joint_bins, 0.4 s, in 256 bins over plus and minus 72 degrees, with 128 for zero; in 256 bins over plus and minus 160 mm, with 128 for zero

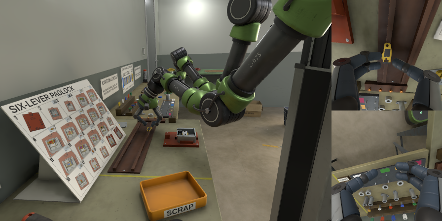R joints 47 9 121 -32 -102 -141, 331 -571 107, 0 0 -100, 17 98 0, 34, tips 0 -26 130, 12 25 131, -12 25 131. L joints -55 31 74 -32 -81 -127, 480 -241 29, 0 1 -100, 100 -1 0, 20, tips 0 20 129, 12 -18 130, -12 -18 131. Torso joints 612. Base. Camera 330 602 372, 8 -95 -30, -100 -8 -2

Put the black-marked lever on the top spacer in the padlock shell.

128 128 128 128 128 128 68 128 128 128 128 128 128 128 128 128 128 128 125 128 130 130 42 128 128 128 128 128 128 128 128 128 128 128 128 128
